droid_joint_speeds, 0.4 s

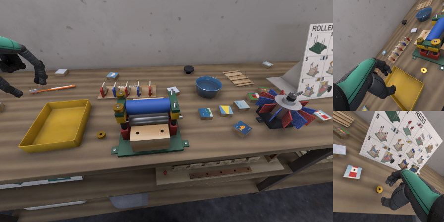R joints 107 95 -95 53 105 -58 -29, 397 -770 70, 0 0 -100, 96 -29 0, 41, tips 15 19 124, 24 75 125, 6 75 125, -10 40 67, -21 40 59. L joints 135 82 -103 118 96 -71 13, 472 280 197, -1 1 -100, -91 42 1, 37, tips 15 -20 124, 24 -72 125, 6 -73 125, -10 -40 66, -22 -39 60. Torso joints 204. Base. Head -7 36. Camera 162 -11 393, 69 -10 -71, -12 -99 2

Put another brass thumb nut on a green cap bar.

[-0.08, -0.05, -0.09, -0.02, 0.12, 0.13, -0.01, 0.57, 0.000, 0.000, 0.000, 0.000, 0.000, 0.000, 0.000, 0.000, 0.000, 0.000, 0.000, 0.000, 0.000, 0.000, 0.000, 0.00, 0.00, 0.00, 0.00, 0.00, 0.00, 0.00, 0.61, 0.000, 0.000, 0.000, 0.000, 0.000, 0.000, 0.000, 0.000, 0.000, 0.000, 0.000, 0.000, 0.000, 0.000, 0.000, 0.000, 0.000, 0.000, 0.000, 0.00, 0.00]
